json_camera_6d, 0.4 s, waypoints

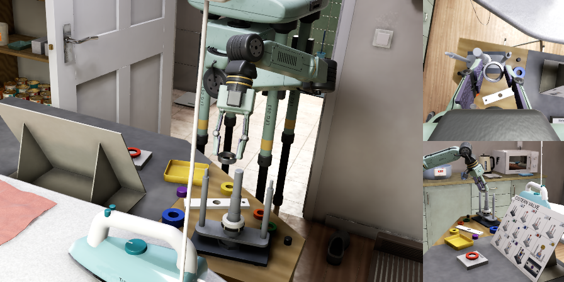R 40 21 1177, -17 99 -4, -97 -16 16, 44. Camera 760, 8 -90 -43
{"arm": {"position": [0.040, 0.021, 1.177], "rotation": [-0.154, -0.068, -0.986, -0.974, -0.157, 0.163], "gripper": 0.044}}

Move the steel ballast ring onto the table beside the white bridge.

{"arm": {"position": [-0.001, 0.115, 1.283], "rotation": [-0.155, -0.062, -0.986, -0.973, -0.163, 0.163], "gripper": 0.034}}
